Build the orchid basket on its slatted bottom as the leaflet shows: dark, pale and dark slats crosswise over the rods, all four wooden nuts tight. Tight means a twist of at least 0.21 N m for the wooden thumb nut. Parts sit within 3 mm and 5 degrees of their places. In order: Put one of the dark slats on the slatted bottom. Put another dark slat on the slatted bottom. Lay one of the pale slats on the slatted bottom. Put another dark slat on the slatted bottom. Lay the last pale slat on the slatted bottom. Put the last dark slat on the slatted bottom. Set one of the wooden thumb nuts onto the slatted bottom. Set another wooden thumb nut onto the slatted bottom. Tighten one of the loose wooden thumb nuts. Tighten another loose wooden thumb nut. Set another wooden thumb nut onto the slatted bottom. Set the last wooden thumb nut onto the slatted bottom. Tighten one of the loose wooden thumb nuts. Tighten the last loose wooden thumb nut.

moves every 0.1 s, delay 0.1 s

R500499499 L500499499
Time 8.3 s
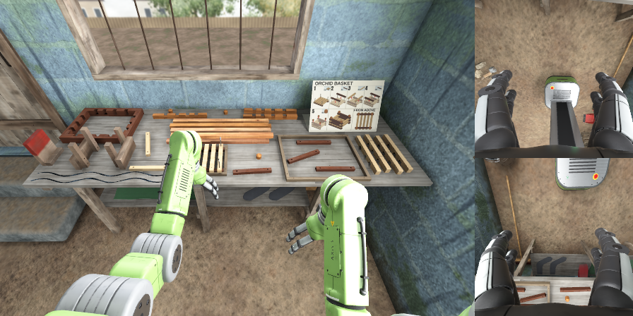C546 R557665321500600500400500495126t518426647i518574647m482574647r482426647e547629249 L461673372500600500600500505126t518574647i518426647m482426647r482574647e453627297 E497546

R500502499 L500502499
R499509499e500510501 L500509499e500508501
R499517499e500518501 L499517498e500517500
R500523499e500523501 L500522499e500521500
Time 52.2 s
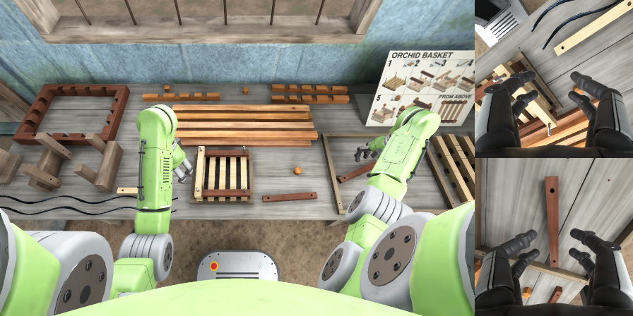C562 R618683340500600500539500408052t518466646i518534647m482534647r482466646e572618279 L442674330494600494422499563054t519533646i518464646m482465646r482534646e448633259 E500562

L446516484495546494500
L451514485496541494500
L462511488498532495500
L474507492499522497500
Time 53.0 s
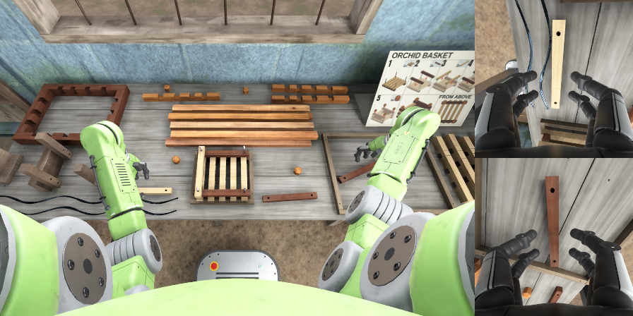C562 R619683340500600500539500408052t518466646i518534647m482534647r482466646e572618279 L412683321501599487501513599052t519533646i518465646m482465646r482534646e443630259 E500562

Le502481497
hold
R499503499t500504500i500495500m500495500r500505500 L499504499t500496500i500505500m500504500r500495500
R500511499 L499511499
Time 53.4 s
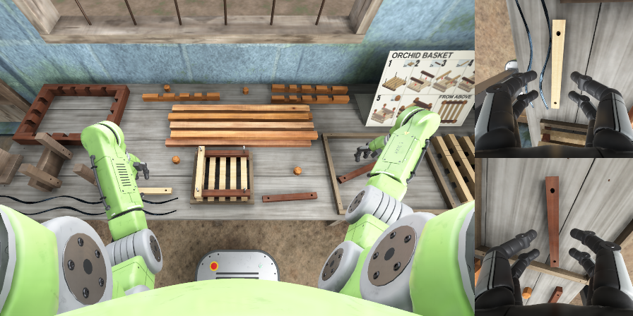C562 R619684340500600500539500408052t518466646i518534647m482534647r482466646e572618279 L412683321500599487500513599052t519533646i518465646m482465646r482534646e443630259 E500562

R500518500t500504500i500495500m500495500r500505500 L500518500501500500500t500496500i500505500m500505500r500495500
R500523500t500504500i500495500m500495500r500505500 L500522500t500496500i500505500m500504500r500495500
R499522499t500504500i500495500m500495500r500505500 L500521499t500496500i500505500m500504500r500495500
R499516499t500504500i500495500m500495500r500505500 L499516499t500496500i500505500m500504500r500495500
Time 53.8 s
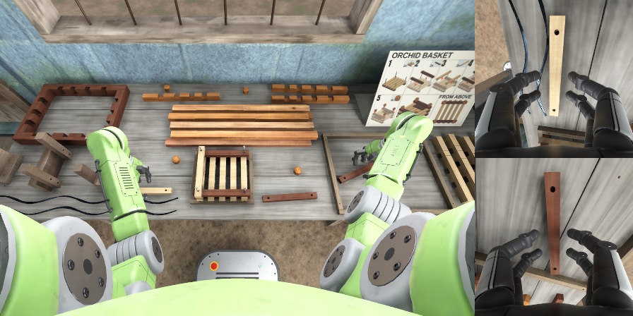C562 R619691340500600499539499408041t518471646i518528647m482528647r482472647e572620279 L412690321500599487501513599041t519528646i518471646m482470646r482528646e443633259 E500562

R499510498t500504500i500495500m500495500r500505500 L499510499t500496500i500505500m500504500r500495500
Rt500504500i500495500m500495500r500505500 Lt500496500i500505500m500504500r500495500
Rt500504500i500495500m500495500r500505500 Lt500496500i500505500m500504500r500495500
Rt500504500i500495500m500495500r500505500 Lt500496500i500505500m500504500r500495500
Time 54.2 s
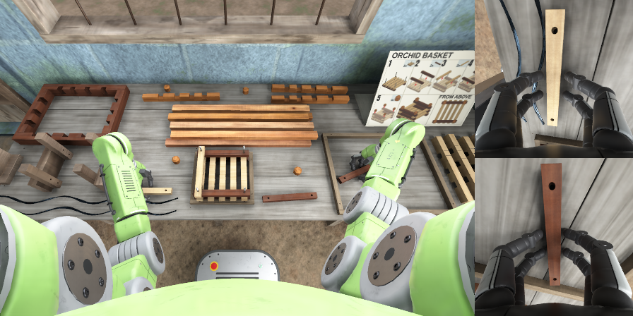C562 R618696340500600499539500408030t518477646i518522647m482522647r482478647e572622279 L412695321500599488500512599030t519523646i518477646m482475646r482522646e443634258 E500562

Rt500504500i500495500m500495500r500505500 Lt500496500i500505500m500504500r500495500
Rt500504500i500495500m500495500r500505500 Lt500496500i500505500m500504500r500495500
Rt500504501i500499500m500499500r500500499 Lt500496500i500499500m500504500r500499500
Rt500499500i500498499m500498499r500502499 Lt500496501i500499500m500504501
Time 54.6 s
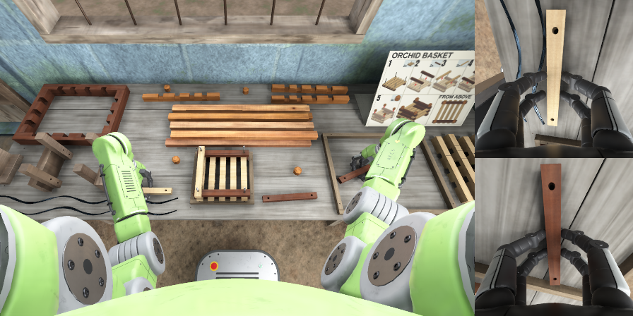C562 R619696340500600500539500408020t518481646i518518647m482518647r482482647e572622279 L412695322500599488500512599020t519518646i518482647m482480646r482517647e443634258 E500562

Rt500509497i500484494m500484494r500516494 Lt500501500i500502499m500499500r500499499
Rt500519491i500470485m500470485r500530486 Lt500491496i500518494m500514495r500484494
Rt500526486i500463478m500463478r500538478 Lt500481491i500531486m500528486r500471486
Ri500464479 Lt500474486i500538478m500536479r500463478
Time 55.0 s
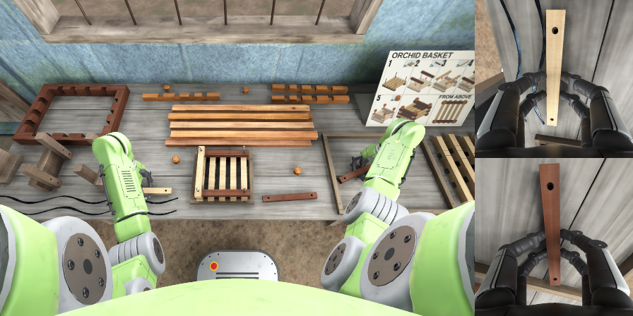C562 R618696340500600500539500408017t518483646i518515646m482516646r482483646e572622279 L412695321500599488500512599018t519517646i518483646m482481646r482516646e443634258 E500562

Rt500525487m500464479 Li500536479m500535480r500464479
Lm500534481
hold
R498491500500502500500 L501492500
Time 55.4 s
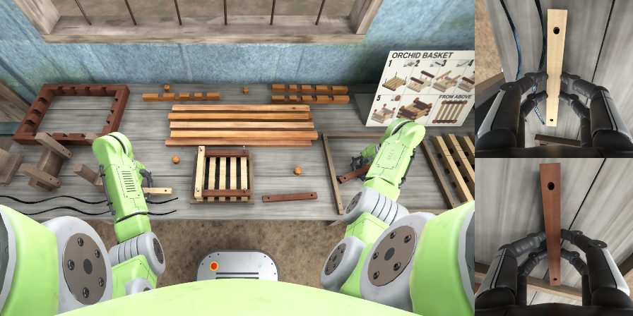C562 R619696340500600500539500408016t518484646i518515646m482516646r482484646e572622279 L412695321500599488500512599015t519516646i518484646m482483645r482515646e443634258 E500562

R494476500500505500500 L504479500500502500500
R481465501500515500500 L513466503501508500500
R463461502500530500500 L524457506501514499500
R450460503500540500500 L533454508501519498500
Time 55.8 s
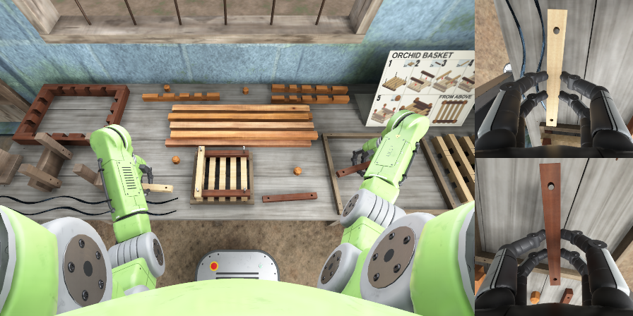C562 R613685341500600500523500403016t518484646i518515646m482516646r482484646e570620277 L416684323499599489508511599015t519516646i518484646m482483645r482515646e444632258 E500562

R445461503500544501500 L540456510501523498500
R443464504500546501500 L547465510501527498500
R442468505499547501500 L553476509501530498500
R440477505499549502500e491499501 L558486506501533498500e508485498
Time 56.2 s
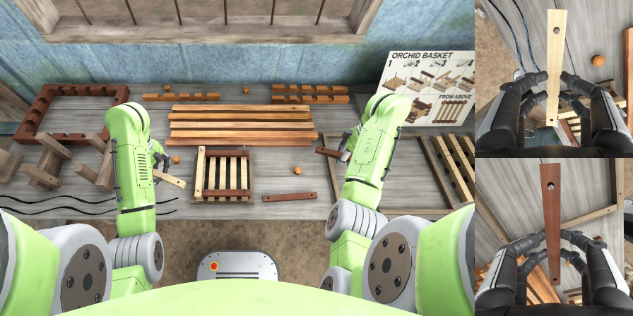C562 R589669343501600501458502409016t518484646i518515646m482516646r482484646e560620273 L435667327497600492544509590015t519515646i518484646m482483645r482515646e447623258 E500562

R437489505499551502500e483505499 L561494501501534498500
R436497504500551501500 L561499498501534498500
R438499503500550501500 L561501497501533499500
R448499503500543501500 L560502500501531499500
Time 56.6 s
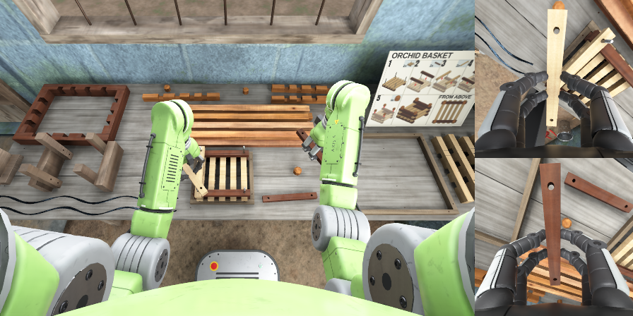C562 R562665345501600501407501463016t518484646i518515646m482516646r482484646e552623271 L461665328495600495582507557015t519515646i518484646m482483645r482515646e450620257 E500562

R461500503500531501500 L560503507500529499500
R477500501500518502500 L559503513500526499500
R491500500500508502500 L555503516501523499500
L546503514501518499500
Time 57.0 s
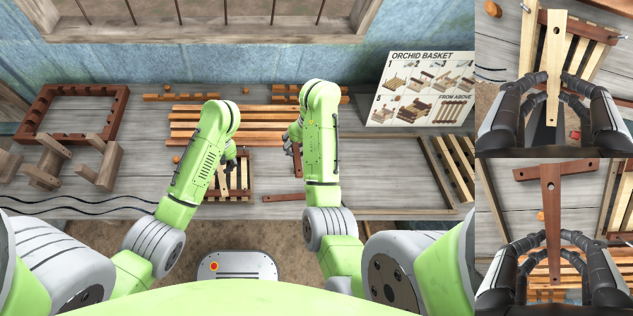C562 R548665347500600501400500503016t518484646i518515646m482516646r482484646e548626273 L487667332493600498598508519015t519515646i518484646m482483645r482515646e457619264 E500562

L533502510501513499500
L519501505501507499500
L507500501500503499500
hold
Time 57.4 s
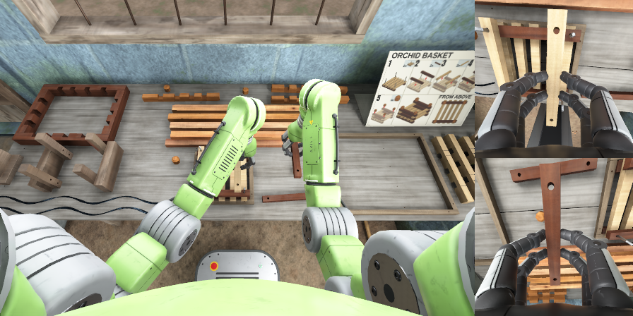C562 R548665346499600501400499504016t518484646i518515646m482516646r482484646e547626272 L499668336492600499600508503015t519515646i518484646m482483645r482515646e463618271 E500562

L499499499501500499500
hold
hold
hold
hold
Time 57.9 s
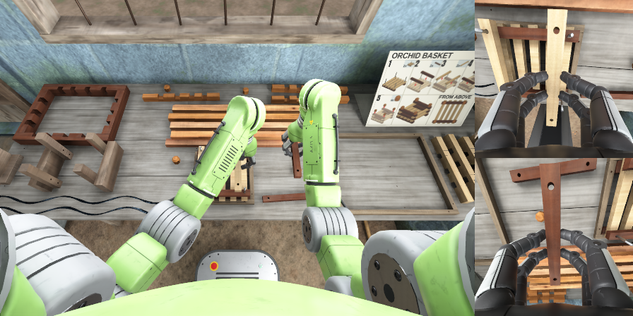C562 R548665346499600500400499504016t518484646i518515646m482516646r482484646e548626273 L499668336493600500600507503015t519515646i518484646m482483645r482515646e464619271 E500562

R500499499
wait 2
L505500498501500498500
L510500498503500496500
L512500498503500496500
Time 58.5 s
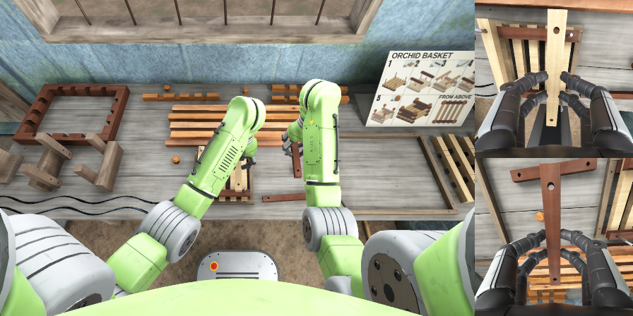C562 R548665346499600500400499504016t518484646i518515646m482516646r482484646e548626273 L500668336494600501600506503015t519515646i518484646m482483645r482515646e464619271 E500562

L510500497503500497500
L505501498502500498500
L501504499
L500506500
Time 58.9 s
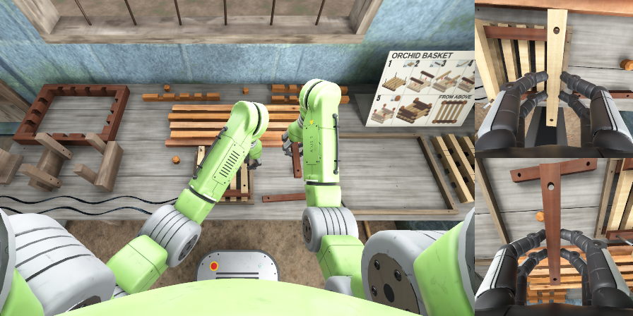C562 R548665346499600500400499504015t518484646i518515646m482516646r482484646e547626273 L504668335499600504600501503015t519515646i518484646m482483645r482515646e463621269 E500562

L499507499
L499507498
L498508498
L498507498
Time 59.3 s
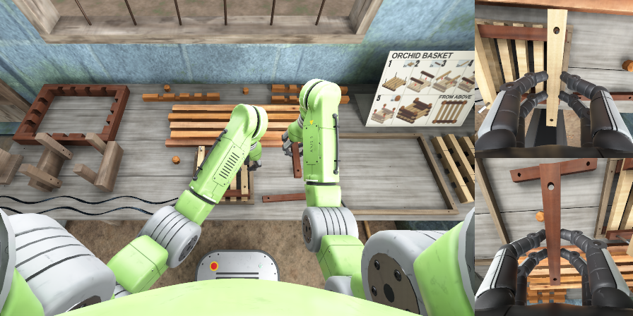C562 R548665346499600500400499504015t518484646i518515646m482516646r482484646e548626273 L504672335499600504600501503015t519515646i518484646m482483645r482515646e463623269 E500562

L499507499i500535480
L498508499
L498508499
L499507499499500502500
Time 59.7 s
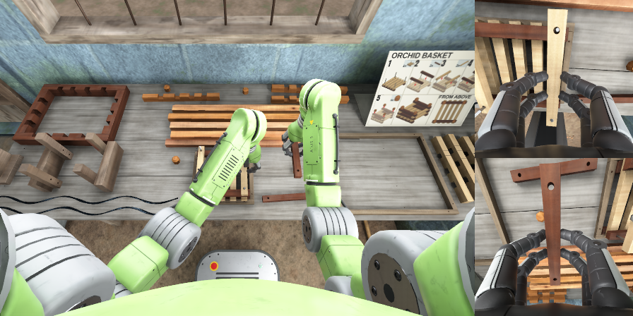C562 R548665346499600500400499504016t518484646i518515646m482516646r482484646e547626273 L504675335499600504600501503015t519516646i518484646m482483645r482515646e463624269 E500562

L500505500497500503500
Rr500536480
hold
L499499499500500500500
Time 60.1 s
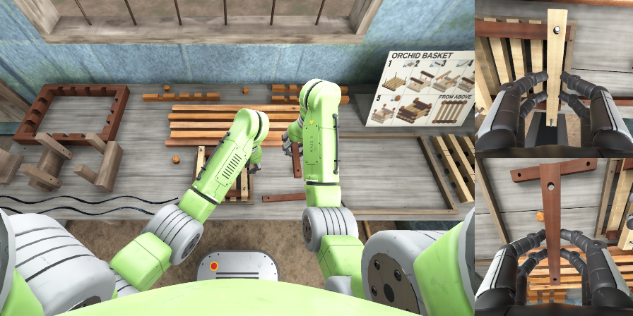C562 R548665346499600500400499504016t518484646i518515646m482516646r482484646e547626273 L504677335496600502600504503015t519516646i518484646m482483645r482515646e464624270 E500562

hold
L499500499
L500504499499500502500
L500509500498500503500
L500511500
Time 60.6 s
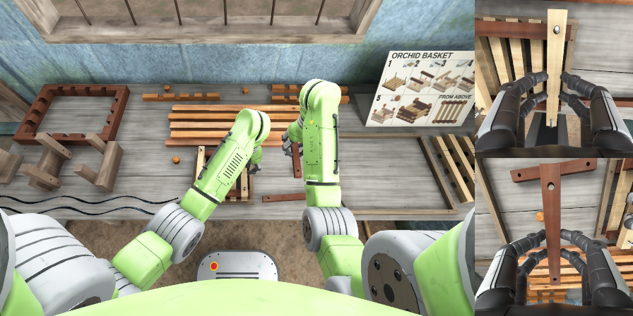C562 R548665346499600501400499504016t518484646i518515646m482516646r482484646e548626273 L505679336494600500600506502015t519516646i518484646m482483645r482515646e465624271 E500562

L500509500
hold
hold
Lt500481491i500527487m500527487r500472486
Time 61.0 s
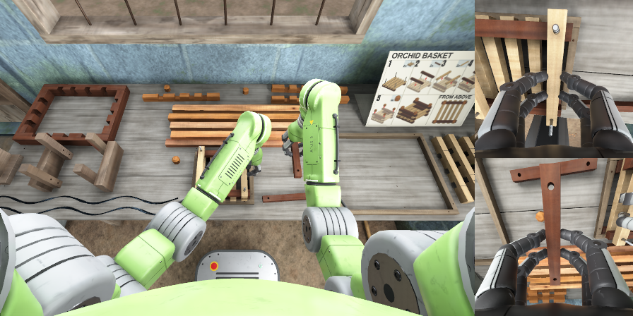C562 R548665346499600500400499504016t518484646i518515646m482516646r482484646e548626273 L505682336493600500600507502015t519515646i518484646m482483645r482515646e466624272 E500562

L499499499t500493498i500510497m500510497r500490497
L499498499t500501500i500500501m500499500r500501500
Lt500501500i500499500m500499500
L500498499t500501499i500499499m500499499r500501499
R497499499500498500500 L499495498t500501499i500498499m500499499r500501499
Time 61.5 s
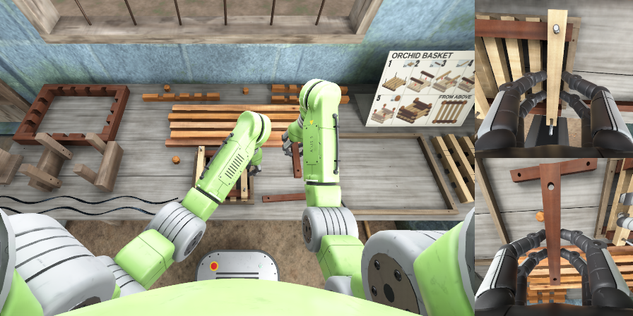C562 R548665346499600500400499504016t518484646i518515646m482516646r482484646e547626273 L505682336493600500600507503020t519518646i518482647m482481646r482517646e466624272 E500562

R485499500500489499500 L496485495500497500500t500505500i500494500m500495500r500507500
R470499500500479499500 L491475489500492499500t500512501i500488501m500487501r500513501
R454499501500468500500 L479471475501480499500t500514501i500486500m500486501r500515501
R442499502500460500500 L466473460502467499500i500490500m500491500
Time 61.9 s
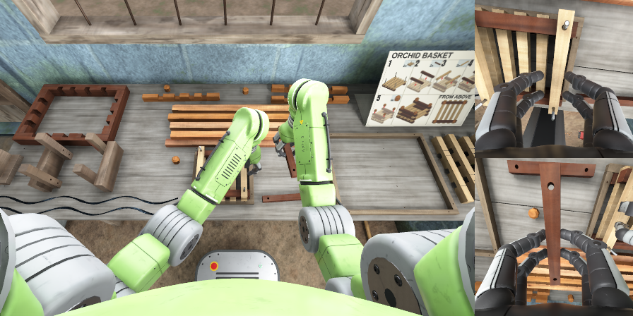C562 R539665347500600500402500481016t518484646i518515646m482516646r482484646e545625273 L502674332495600500599505512037t519527646i518474647m482473646r482526647e464623270 E500562

R437498501500456500500 L459478452502461498500m500496500
R437498501500455500500e480489511 L458484450501459498500e482502474
R438499502500455501500e478489513 L459491451500459499500e471503451
R440500502500456501500e476489514 L462498454500462498500e472499449
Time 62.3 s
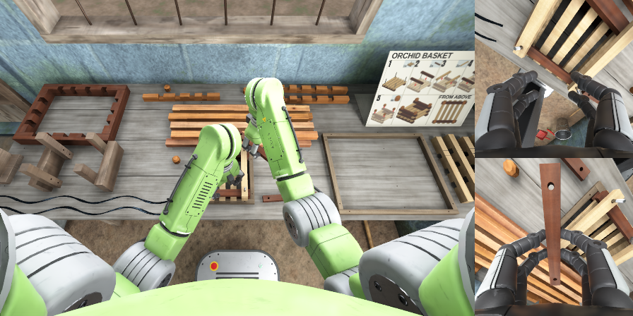C562 R513665349501600499435500424016t518484646i518515646m482516646r482484646e538622278 L485665313498600501576501565051t519534647i518466646m482467646r482534647e452625252 E500562

R442500502500458501500 L470501463499470499500
R447502502500462502500 L481501475499480500500
R462506501500472502500 L491501487499490500500
R478508500501483501500
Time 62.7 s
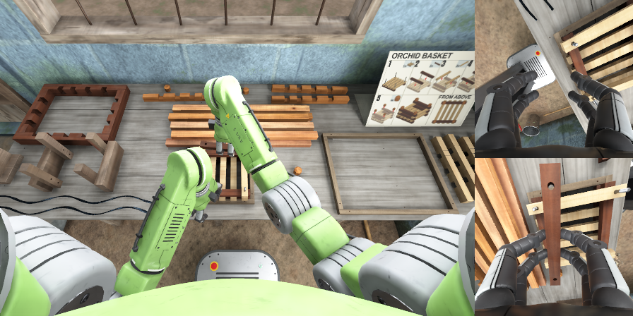C562 R487667350501600498493499400015t518484646i518515646m482516646r482484646e525616285 L474665299501600501545499589051t519534647i518466646m482466646r482534647e442625232 E500562

R491505500501492501500 L501500499499499501500
hold
L501499498
hold
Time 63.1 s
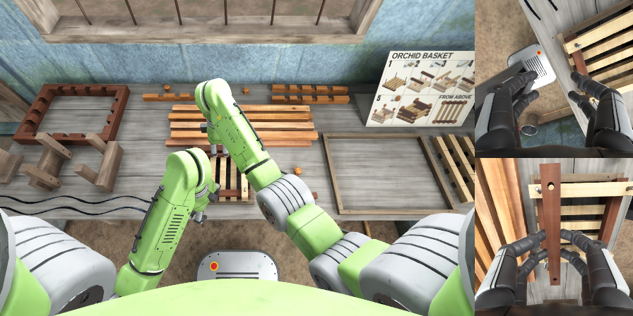C562 R484668350501600499500499400016t518484646i518515646m482516646r482484646e524617285 L474665299500600500545500590051t519534647i518466646m482466646r482534647e442625232 E500562

R500499499
hold
L501500500
L501501500
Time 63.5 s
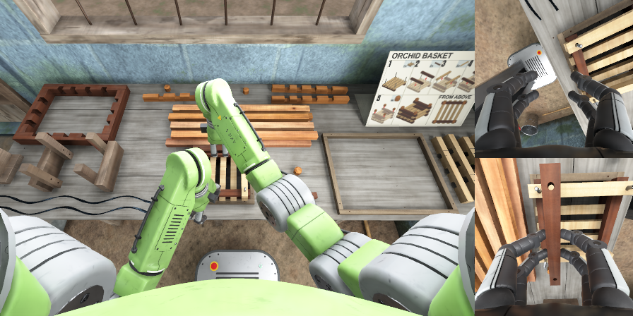C562 R484668350501600499500499400016t518484646i518515646m482516646r482484646e524617285 L474665299500600500545500590051t519534647i518466646m482466646r482534647e442625232 E500562

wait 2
L501499499
hold
R501500502501500500500
R501500508502500498500
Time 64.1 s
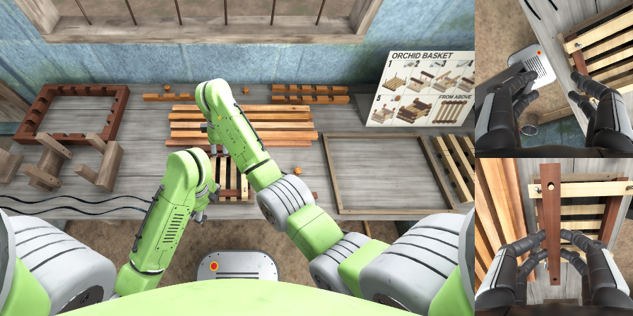C562 R484668350500600499500499400016t518484646i518515646m482516646r482484646e524617285 L474665299500600500545500590051t519534647i518466646m482466646r482534647e442625233 E500562

R500500511503501497500
R500501511504501498500
R500502507503500499500
R500503503
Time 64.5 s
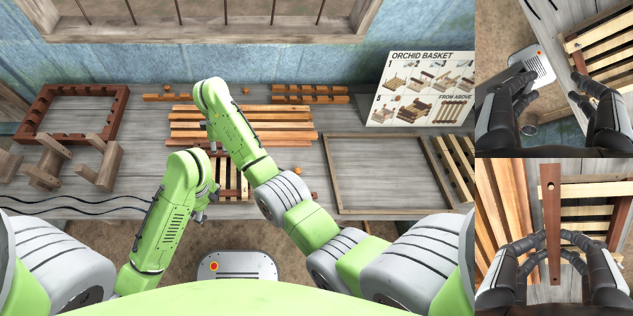C562 R485669354504600503499503400016t518484646i518515646m482516646r482484646e523616287 L474665299500600500545500590051t519534647i518466646m482466646r482534647e442625232 E500562

R501505500t500525486i500465480
R501506499
R501507498
R500508498501500500500
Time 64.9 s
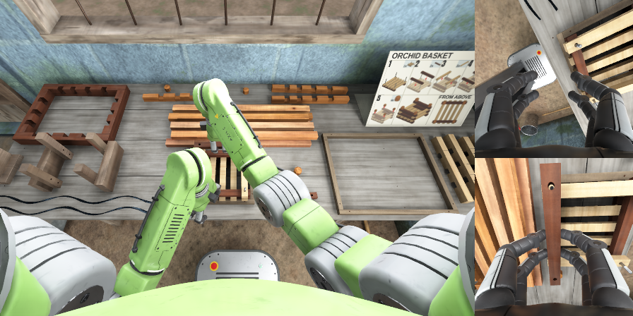C562 R484671355504600504499504400015t518484645i518515646m482516646r482484646e522617288 L474665299500600500545500590051t519534647i518466646m482466646r482534647e442625232 E500562

R499507498
R500507498
R500508498
R500508499
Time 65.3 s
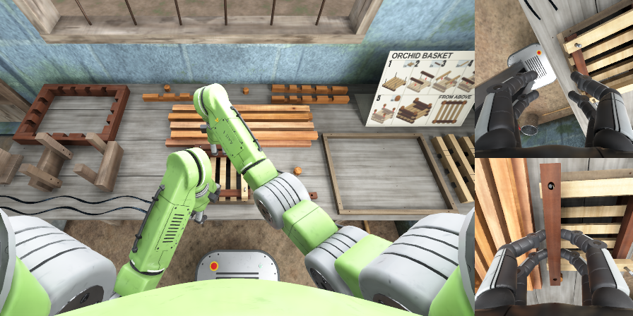C562 R484674355504600505499505400015t519484645i518515646m482515646r482484646e522618287 L474665299500600500545500590051t519534647i518466646m482466646r482534647e442625232 E500562

R501507499498500501500
R502506500495500504500
R502504501495500505500
hold
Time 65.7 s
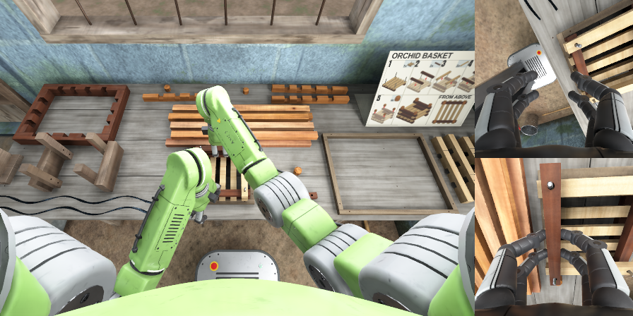C562 R484678355502600501499501400015t518484645i518515646m482516646r482484646e523619288 L474665299500600500545500590051t519534647i518466646m482466646r482534647e442625232 E500562

hold
R501499499
hold
hold
hold
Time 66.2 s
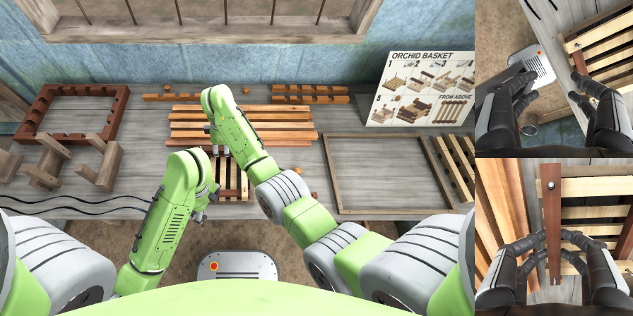C562 R485678355499600499499499400016t518484645i518515646m482516646r482484646e523619289 L474665299500600500545500590051t519534647i518466646m482466646r482534647e442625232 E500562

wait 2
R501499499t500513494i500481492m500480491r500519492
Rt500501500i500499500m500499500r500501500
R501498499t500499500i500501500m500501500r500499500
Rt500499500i500501500m500501500r500499500
R501498500t500499500i500501500m500501500r500499500
R502496499t500498500i500502500m500502500r500498500
R505486498t500490500i500511500m500510500r500490500
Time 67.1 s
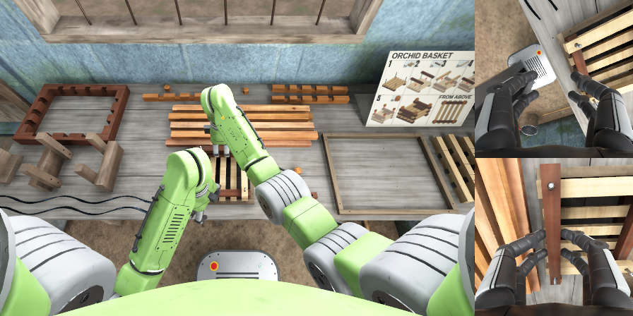C562 R485678356499600499499499400021t518481646i518518647m482518647r482482647e524619289 L474665299500600500545500590051t519534647i518466646m482466646r482534647e442625232 E500562

R511477496t500488501i500513500m500512500r500488500
R529476490t500492501i500510500
R547480484
R557488482499499499500t500499500
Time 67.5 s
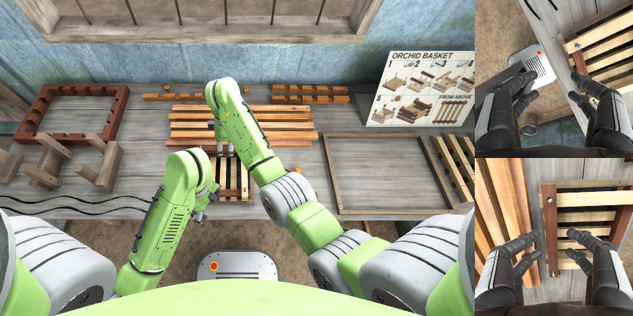C562 R491670354499600500499500400044t518470647i518529647m482529647r482471647e528618286 L474665299500600500545500590051t519534647i518466646m482466646r482534647e442625232 E500562

R560495481 L503499499
R559499481499499499500 L515500503500497500500
R559499481 L529500507500494500500
R560499482499499499500e511501487 L544500510500491500500e512499530
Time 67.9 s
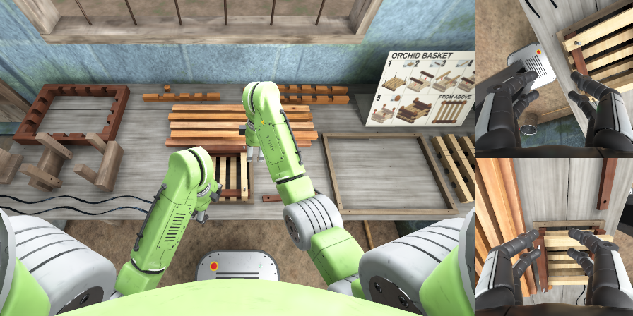C562 R516667346499600500500500400046t518469647i518531647m482531647r482469647e539620274 L476665300500600500543500590051t519534647i518466646m482466646r482534647e442626235 E500562

R559499482 L555500512500489500500
R559500481500499499500 L559501513501488500500
R560500480 L560505512501488499500
R560499480500499499500 L559510512501488499500
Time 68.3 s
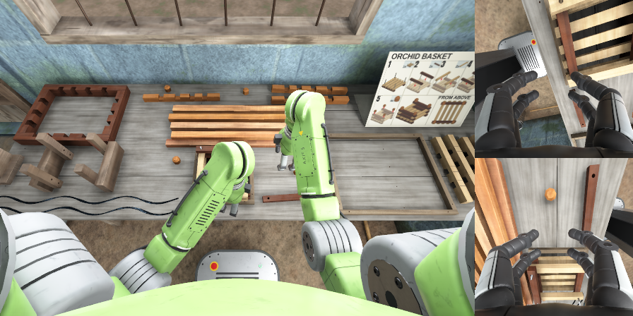C562 R541667338499600500501500400046t518469647i518531647m482531647r482469647e547622263 L498667305499600500528501596051t519534647i518466646m482466646r482534647e451627249 E500562

R559499481e507488485 L558514512500488499500
R559499481499499498500 L556519512500488498500
R558499481 L554523512501488498500
R555499482500499499500 L550524512501489498500
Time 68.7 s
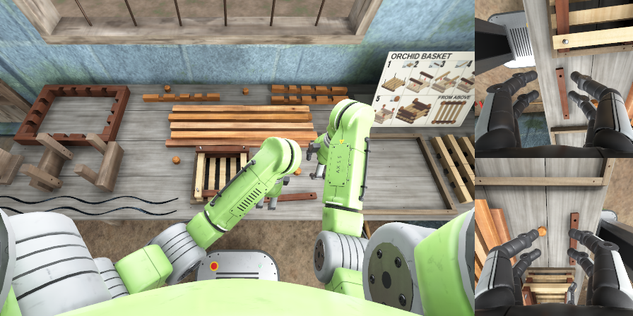C562 R570666329499600500503500400046t518469647i518531647m482531647r482469647e550618257 L527675311498600499508501600051t519534647i518466646m482466646r482534647e472631265 E500562

R551498483 L546523511501490498500
R539499486 L535517507501493498500
R526499491 L523511504502495498500
R512499494 L510505502
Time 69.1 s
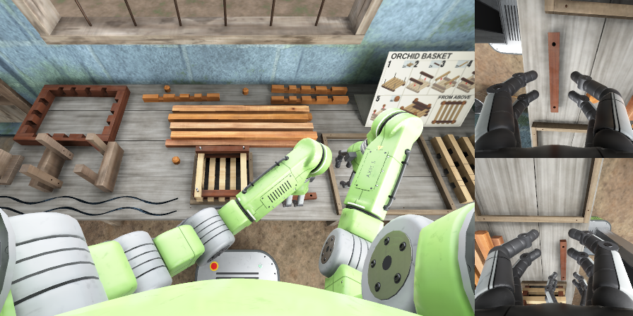C562 R588666323499600500503500400046t518469647i518531647m482531647r482469647e552617256 L543683314498600499496501600051t519534647i518466646m482466646r482534647e482629271 E500562

hold
hold
L498500499500500499500
hold
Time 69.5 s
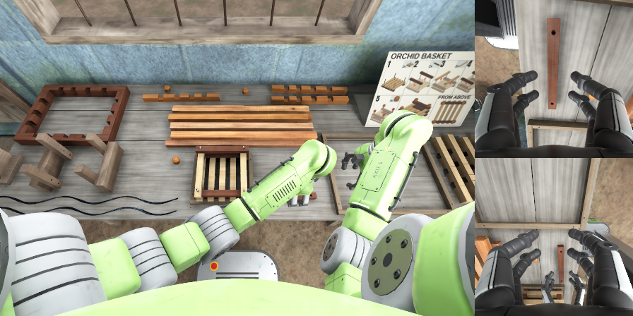C562 R592666322500600500503500400046t518469647i518531647m482531647r482469647e553617257 L546685315499600500494500600051t519534647i518466646m482466646r482534647e483629271 E500562

hold
hold
R498499499
hold
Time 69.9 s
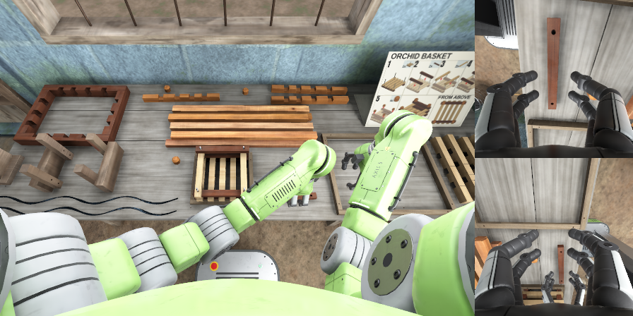C562 R592666322500600500504500400046t518469647i518531647m482531647r482469647e553617257 L546685315500600500494500600051t519534647i518466646m482466646r482534647e483629271 E500562

hold
hold
hold
L499507499t500495500i500505500m500505500r500495500
